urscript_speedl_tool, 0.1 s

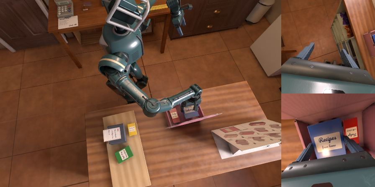R 322 1035 323, 6 97 -24, -97 0 -24, 99. L 279 812 837, 48 87 -15, -31 0 -95, 88. Base. Camera 1984, -2 92 39, 100 2 0

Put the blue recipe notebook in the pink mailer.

speedl(in_tool([-0.040, -0.003, 0.193, 0.00, 0.00, 0.00]), a=5) # right
rq_move(43) # right
speedl(in_tool([0.000, 0.000, 0.000, 0.00, 0.00, 0.00]), a=5) # left
rq_move(52) # left
set_base([0.000, 0.000, 0.00])
